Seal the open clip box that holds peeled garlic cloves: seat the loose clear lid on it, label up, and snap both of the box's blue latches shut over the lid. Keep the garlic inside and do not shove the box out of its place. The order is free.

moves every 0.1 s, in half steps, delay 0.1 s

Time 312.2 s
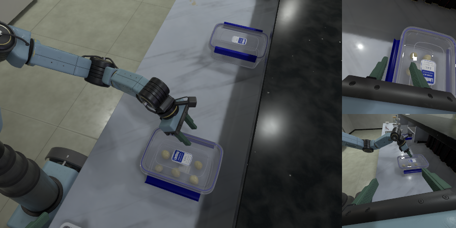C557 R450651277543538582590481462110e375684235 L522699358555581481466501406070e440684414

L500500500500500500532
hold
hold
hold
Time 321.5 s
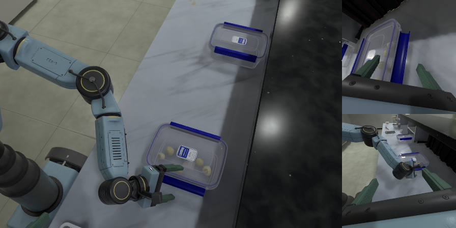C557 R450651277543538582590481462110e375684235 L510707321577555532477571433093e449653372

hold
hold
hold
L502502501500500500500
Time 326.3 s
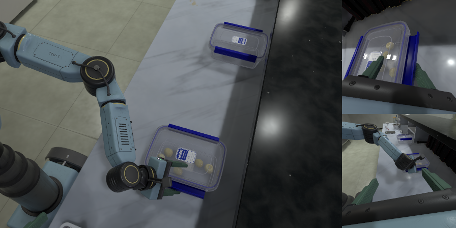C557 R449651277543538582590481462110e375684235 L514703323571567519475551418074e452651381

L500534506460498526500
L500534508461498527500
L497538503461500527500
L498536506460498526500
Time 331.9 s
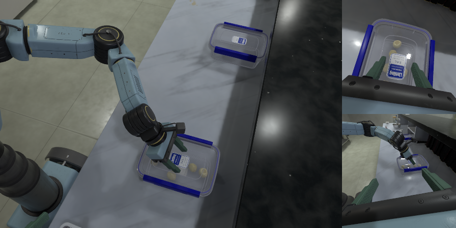C557 R450651277543538582590481462110e375684235 L513699335556581483469500405065e454652413

L494498492
L499486498
L502470501
L500464500
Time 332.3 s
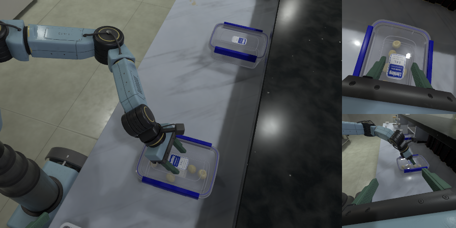C557 R450651277543538582590481462110e375684235 L513697334555582482469500405064e454652413

L498478499
L500492500
hold
hold
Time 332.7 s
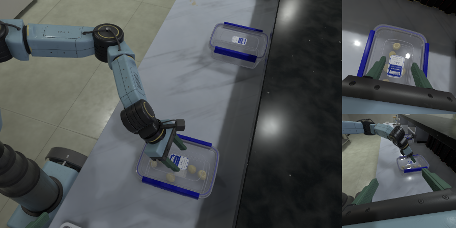C557 R450651277543538582590481462110e375684235 L513692334555582482469499405064e454649413

hold
hold
hold
L488476507500500500526
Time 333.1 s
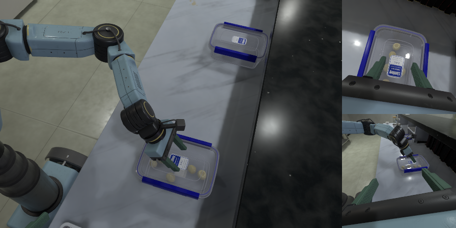C557 R450651277543538582590481462110e375684235 L513692334555582482469499405064e454649413

L475450516
L462438525
L450440530e495464540
L445446533502500501500e493468542
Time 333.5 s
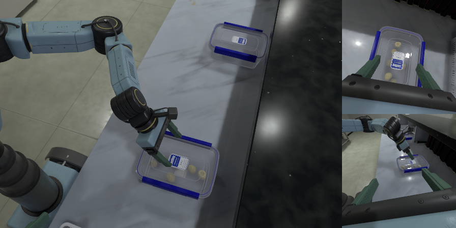C557 R450651277543538582590481462110e375684235 L504680339555581481469499405090e453644420

L447450535
L457462529
L469476521
L485488510
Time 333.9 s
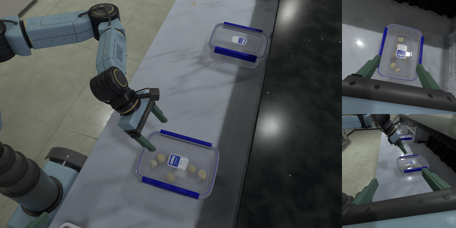C557 R450651277543538582590481462110e375684235 L495672345555581482469500405090e451640427

L495496503
hold
hold
hold
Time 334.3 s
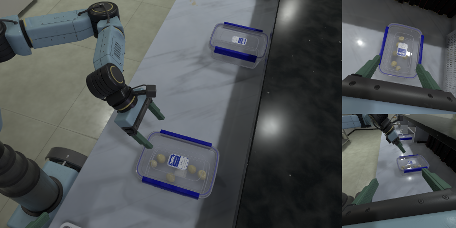C557 R450651277543538582590481462110e375684235 L494671345555582482469500405090e451639428

hold
hold
hold
hold
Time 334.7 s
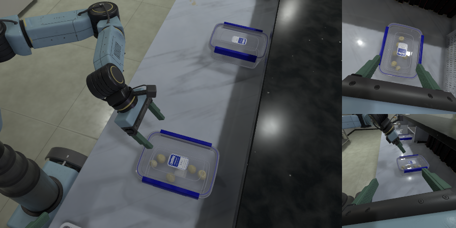C557 R450651277543538582590481462110e375684235 L494671345555582482469500405090e451639427

hold
hold
hold
hold
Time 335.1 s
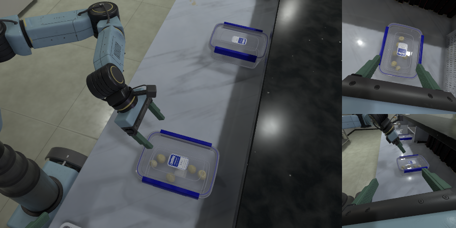C557 R450651277543538582590481462110e375684235 L494671345555582482469500405090e451639427

done
